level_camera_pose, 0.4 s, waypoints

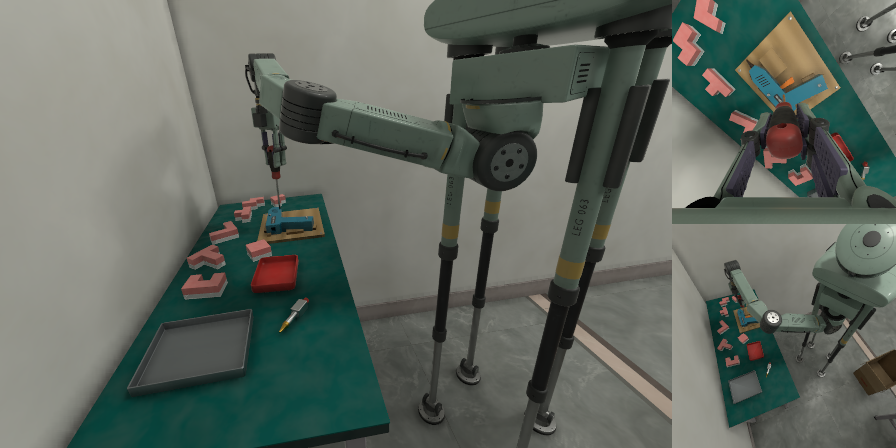R -200 181 917, -4 100 2, 84 4 -54, 31. Base. Camera 414, -3 41 91, 100 7 0
R450545479496600502584504446031 B500500500

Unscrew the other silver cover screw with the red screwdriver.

R444545482498600501522502402023
